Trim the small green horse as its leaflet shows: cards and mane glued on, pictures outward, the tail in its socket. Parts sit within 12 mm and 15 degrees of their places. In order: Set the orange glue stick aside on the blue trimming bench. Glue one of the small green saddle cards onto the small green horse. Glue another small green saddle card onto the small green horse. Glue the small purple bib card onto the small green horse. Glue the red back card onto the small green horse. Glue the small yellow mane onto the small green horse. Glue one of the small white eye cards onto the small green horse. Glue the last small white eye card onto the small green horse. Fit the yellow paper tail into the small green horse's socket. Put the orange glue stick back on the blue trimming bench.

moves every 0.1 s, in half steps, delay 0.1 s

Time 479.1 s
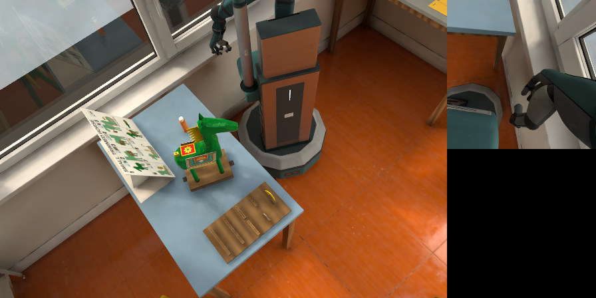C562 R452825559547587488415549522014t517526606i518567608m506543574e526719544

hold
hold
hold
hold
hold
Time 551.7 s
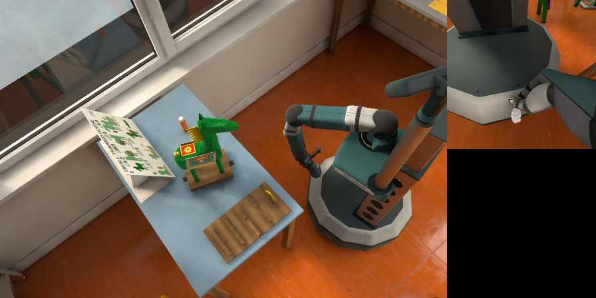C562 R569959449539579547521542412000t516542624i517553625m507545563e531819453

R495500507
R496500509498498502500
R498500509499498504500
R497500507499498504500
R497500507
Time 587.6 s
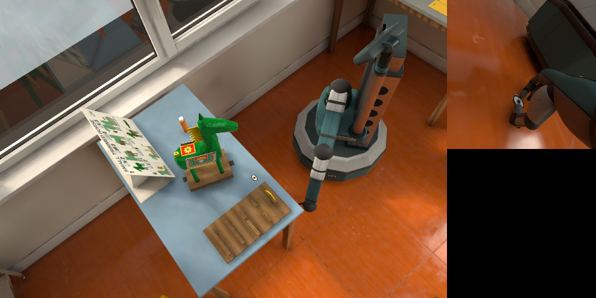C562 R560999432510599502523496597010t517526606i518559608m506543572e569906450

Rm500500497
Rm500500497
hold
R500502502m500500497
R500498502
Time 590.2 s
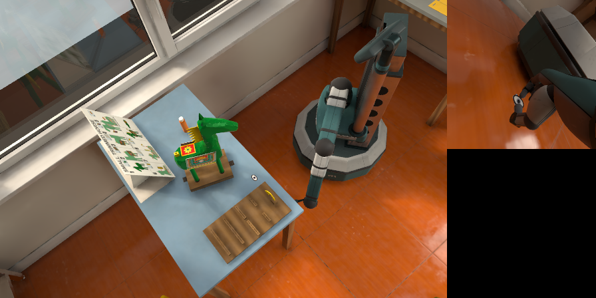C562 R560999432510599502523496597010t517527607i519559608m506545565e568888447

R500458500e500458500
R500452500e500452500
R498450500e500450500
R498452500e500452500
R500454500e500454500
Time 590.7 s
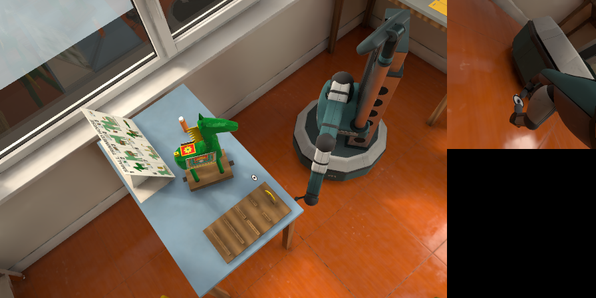C562 R560999432510599502523496597010t517527607i519559608m506545565e568875447

R500458500e500458500
R500464500e500464500
R500468500e500468500
R500470500e502472500
R500468500e500468502
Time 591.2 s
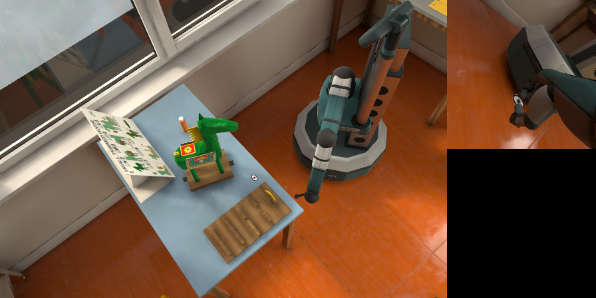C562 R560990432510599502523496597010t517527607i519559608m506545565e568864446

R500462502e500462500
R500460502e500460500
R500458500e500458500
R500460500e500460500
R500462500e500462500
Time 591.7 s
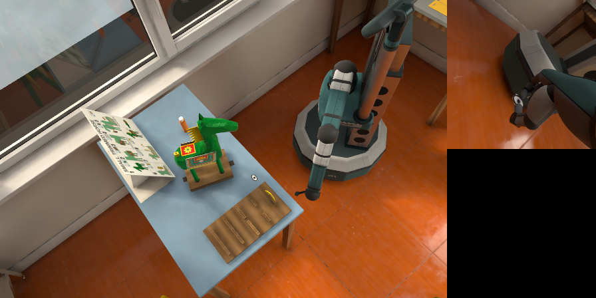C562 R560979432510599502523496597010t517527607i519559608m506545565e568854447

R500462500e500462500
R500464500e500464500
R500468500e500468500
R500468500e500468500
R500468500e500466502
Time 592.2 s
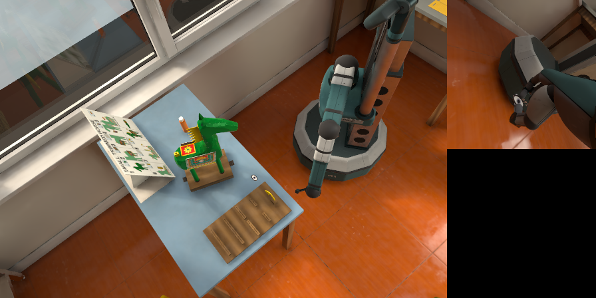C562 R560970432510599502523496597010t517527607i519559608m506545565e568844446

R500464500e500466500
R500462500e500462500
R500466500e500466500
R500468500e500468500
R498468500e500470500
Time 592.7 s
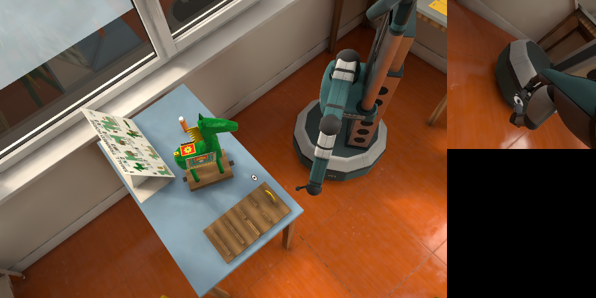C562 R560960432510599502523496597010t517527607i519559608m506545565e568835446

R498466500e500466500
R500468500e500468500
R500470500e500470500
R500474500e500474502
R500468500e502466502
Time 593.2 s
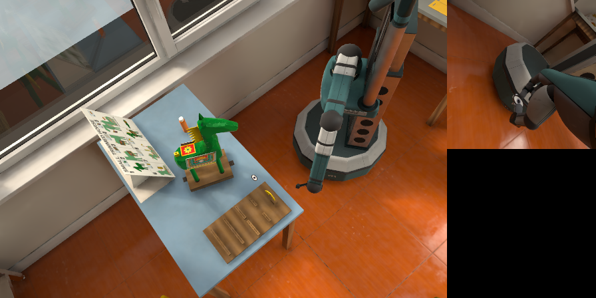C562 R560953432510599502523496597010t517527607i519559608m506545565e568826446

R500460500e500460500
R500462500e500462500
R500466502e500466500
R500466502e500466500
R500464500e500464500
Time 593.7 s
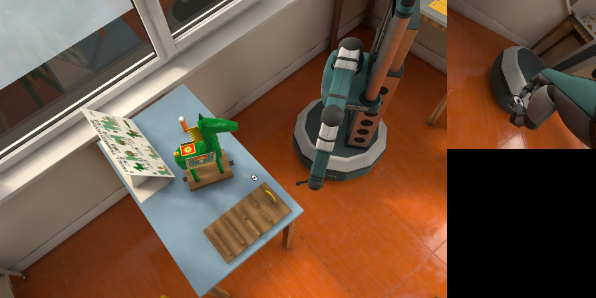C562 R560942432510599502523496597010t517527607i519559608m506545565e568817447

R500468500e500468500
R500470500e498470502
R500464500e500464500
R500464500e500464500
R500468500e500468500
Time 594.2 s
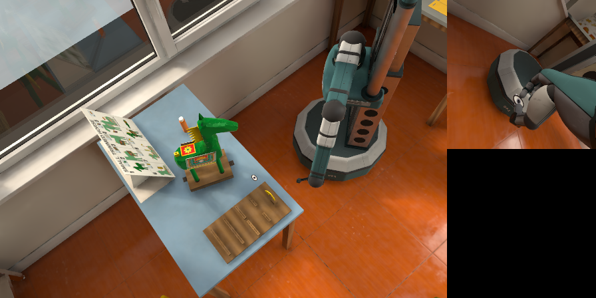C562 R560933432510599502523496597010t517527607i519559608m506545565e568807447

R500470500e500468502
R500468500e498468502
R500470500e500472502
R500476500e500476502
R500482500e500482502
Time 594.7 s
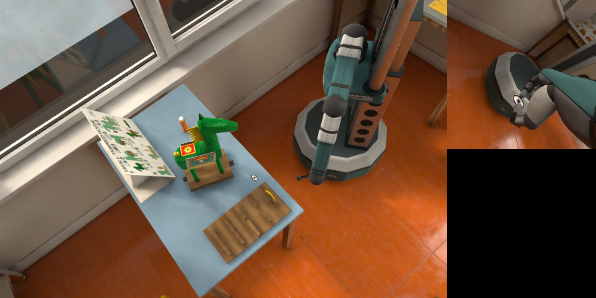C562 R560925432510599502523496597010t517527607i519559608m506545565e568799447

R500490500
hold
hold
hold
Rt499503498i500495499
hold
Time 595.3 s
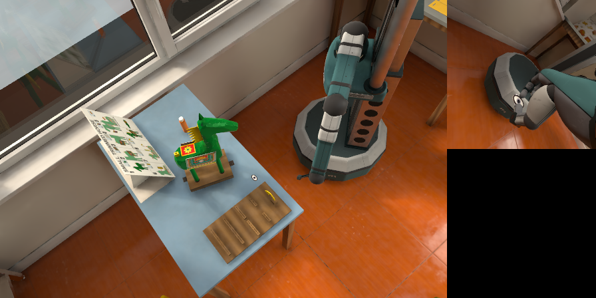C562 R560923432510599502523496597010t517527607i519559608m506545565e568797447

R496494499498498498500
R488480492491494496500
R480462484484488491500
R471446479477480488500
R465434479472476485500
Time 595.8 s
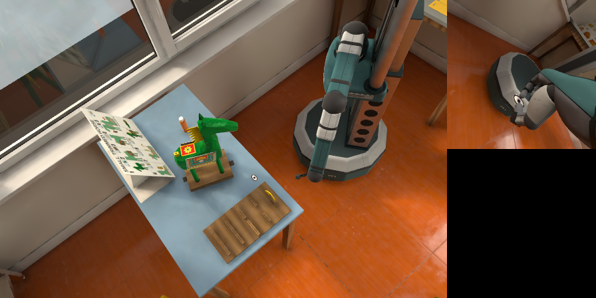C562 R557919430514599496518502598009t517528606i518560610m506545565e566791447

R459422480469470486500
R458414484467466488500t499501499i501494496
R459408490467464490500
R460408496468462492500
R461408500469462496500
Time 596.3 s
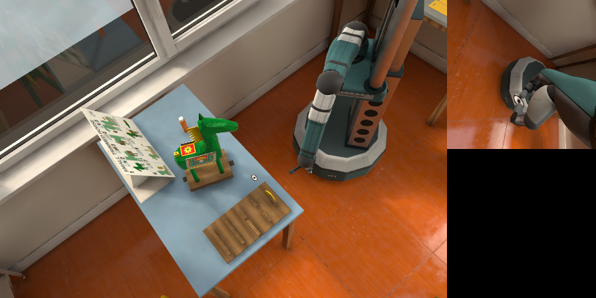C562 R547897424530592473492530595009t517528606i518559609m506545565e559764452

R462408506469460500500
R464410511470460502500
R465410517473458506500
R468412523473458508500
R469414527476458511500
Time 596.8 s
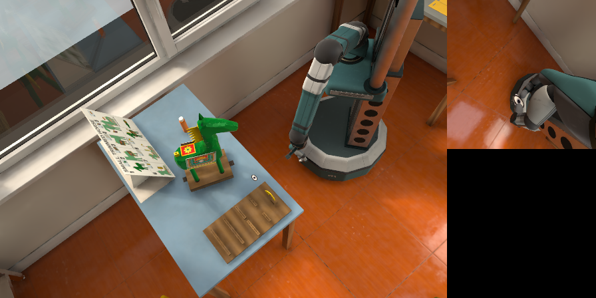C562 R537872426542582462458555572009t517527607i518559609m506545565e557737467

R469416529478458515500
R472418532481456516500
R473422536482456520500
R473424538484458522500
R473426540487458525500
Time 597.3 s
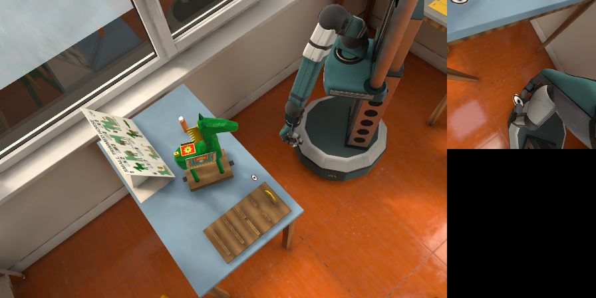C562 R529849435546581463427558536009t517527607i518559609m506545565e561718485

R472430540489458527500
R472432542493460528500
R472434544496460529500
R472436544499462533500
R472438544501464535500
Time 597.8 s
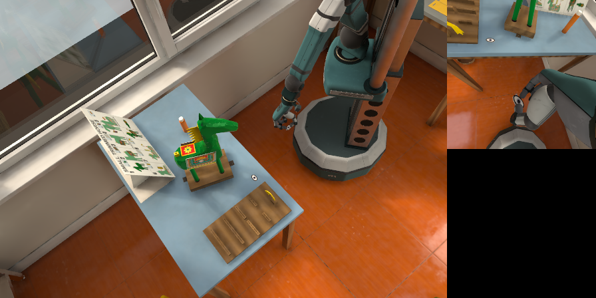C562 R521830447537589472408538498009t517527607i518559609m506545565e571706503

R473440546503464534500
R472444544505468534500
R475452538506474529500
R480462531507480525500
R484472524506484519500
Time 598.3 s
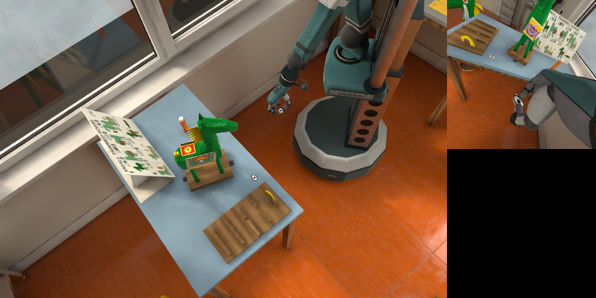C562 R513814458514598483405509469009t517527607i518559609m506545565e584700516

R489480517505490513500
R491490508
R496496503
hold
hold
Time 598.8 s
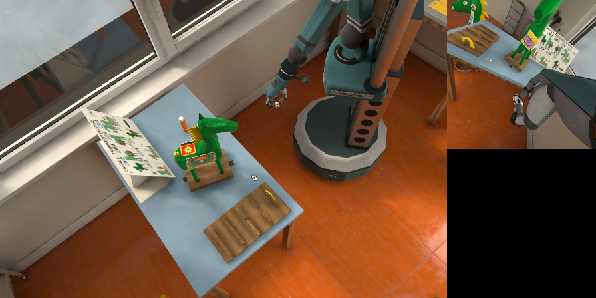C562 R510810462506599487408500462009t517527607i518559609m506545565e587699519

B501500500
B506500502
B514500506
B523500510
B531500513
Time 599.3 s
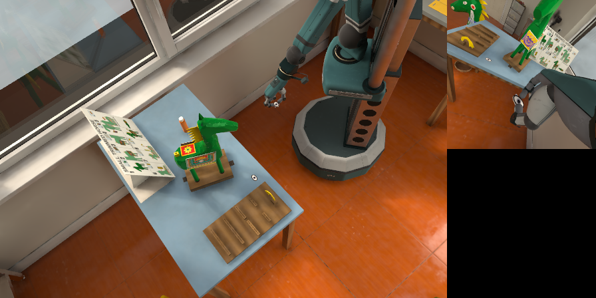C562 R508809462505599487408500461009t517527607i518559609m506545565e585699520

B539501516
B547501520
B553501521
B558501523
B563502525
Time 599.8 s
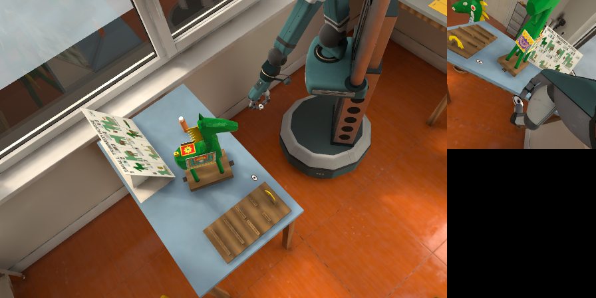C562 R490809461506599488411500455009t517527607i518559609m506545565e563699524

B566502527
B568502526
R502500500 B569502527
B569502527
B569502527
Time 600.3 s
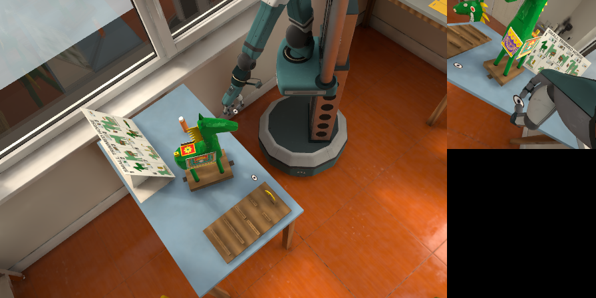C562 R461809457508599488416500446009t517527607i518559609m506545565e528699527

B566502526
B562501525
B557501522
B552501521
B546501519
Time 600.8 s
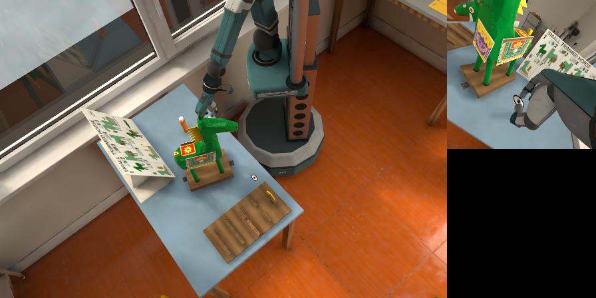C562 R434810450509599489421500438009t517527607i518559609m506545565e493699526

R500500500 B539501515
B530501512
B522500508
B514500504
B505500501
